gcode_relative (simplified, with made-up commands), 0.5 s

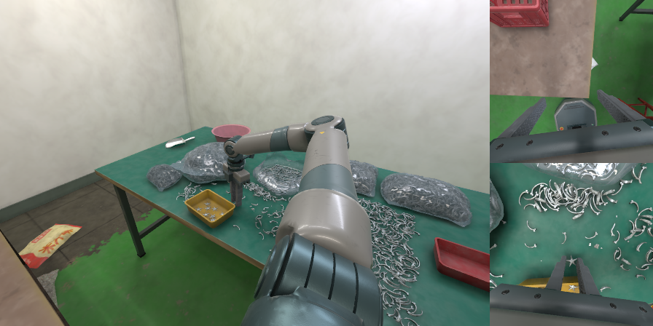R 405 -748 27, 0 0 -100, -86 52 0, 26. L 616 -32 280, 0 0 -100, 0 -100 0, 128. Camera 90 -88 609, 34 -81 -48, -92 -39 0

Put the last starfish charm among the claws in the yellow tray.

T1 G91 G1 X39.5 Y52.8 Z34.4 A-0.1 B-0.1 C4.1 S22.6
